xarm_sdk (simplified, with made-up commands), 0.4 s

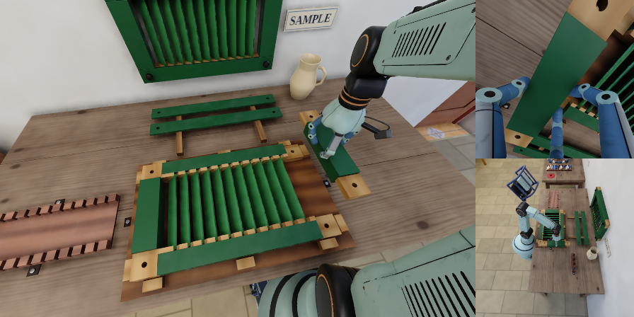R 305 -112 116, -3 -1 -100, -2 100 -1, 58, tips 0 -51 147, 24 19 145, -23 19 145. Base. Head -11 56. Camera 46 196 517, 55 -11 -83, -19 -98 0
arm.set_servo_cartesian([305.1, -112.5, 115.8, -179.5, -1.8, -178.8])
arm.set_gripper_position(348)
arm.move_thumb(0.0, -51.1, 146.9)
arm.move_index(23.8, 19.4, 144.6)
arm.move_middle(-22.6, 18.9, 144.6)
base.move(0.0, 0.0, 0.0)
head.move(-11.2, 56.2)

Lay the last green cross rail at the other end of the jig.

arm.set_servo_cartesian([261.2, -56.4, 104.3, -180.1, -2.2, -179.8])
arm.set_gripper_position(257)
arm.move_thumb(0.0, -34.1, 144.9)
arm.move_index(18.5, 9.2, 141.5)
arm.move_middle(-17.3, 9.7, 141.6)
